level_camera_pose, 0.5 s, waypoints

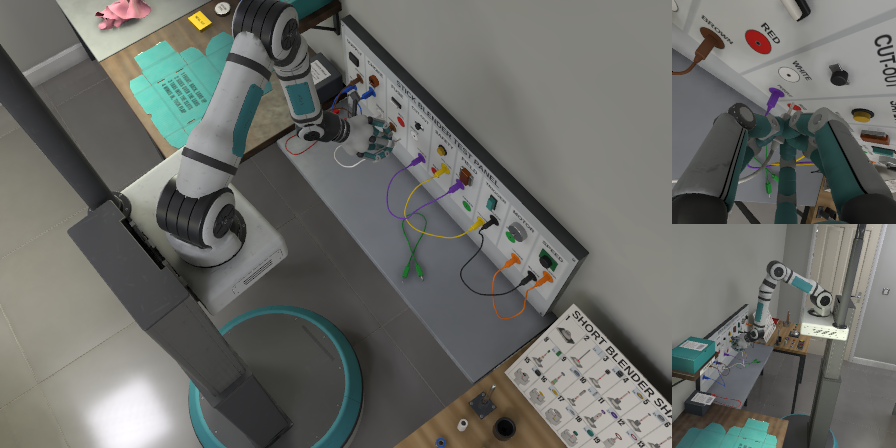R 31 1453 973, 75 65 16, 32 -13 -94, 7, tips 0 -10 141, 6 -2 139, 6 8 140, -4 13 142, -11 -9 142. Base. Camera 1692, -6 89 45, 100 7 0
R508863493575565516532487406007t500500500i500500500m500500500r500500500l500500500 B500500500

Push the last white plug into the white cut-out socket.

R513871497574564518535486407000t500513491i483506486m488483485r507475482l522516480
